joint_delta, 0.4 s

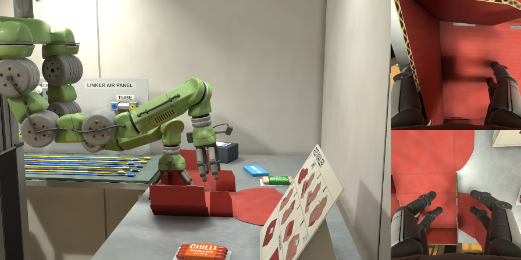R joints -7 22 55 38 130 134 -130, 644 -127 145, 17 3 -98, -4 -100 -3, 65, tips 18 -45 147, 18 36 147, -18 37 147, -18 -37 147. L joints -19 -2 52 60 127 139 -35, 503 50 13, 2 -1 -100, 100 -2 2, 126, tips 18 75 146, 18 -74 147, -18 -74 147, -18 74 147. Torso joints 680. Base. Camera 702 -1568 531, -7 98 -17, 100 7 -1

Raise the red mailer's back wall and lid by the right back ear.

R496536440489515449531479t500514500i500493500m500491500r500508500 L503518479472508498497491t500491503i500506501m500506502r500490504 T499 B500500500
